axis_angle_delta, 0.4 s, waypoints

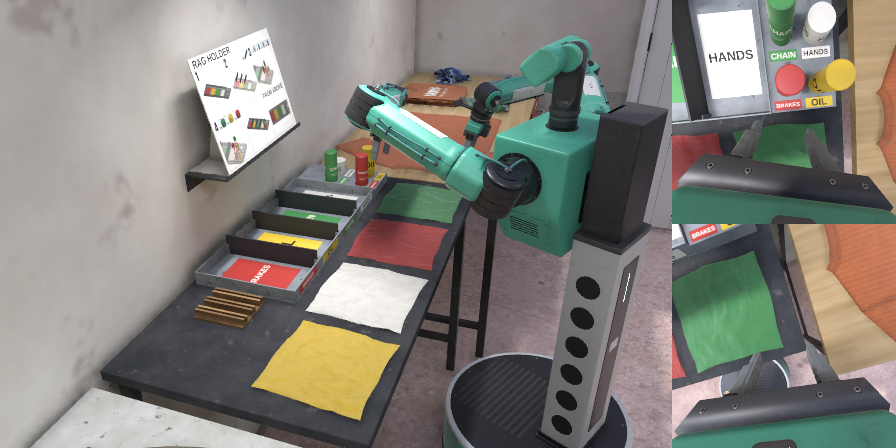R 483 -214 149, 25 9 -96, 31 -95 -1, 63. L 676 12 160, 22 5 -97, 17 -99 -1, 62. Base. Camera -642 1429 922, 65 -59 -47, -69 -73 -3

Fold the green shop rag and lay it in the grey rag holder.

right position: -3.4 12.7 -7.8; rotation: 0.28 -0.79 0.55 13.5
left position: -4.3 -0.7 -8.7; rotation: 0.19 -0.70 0.69 23.1
base: 0.0 0.0 0.0
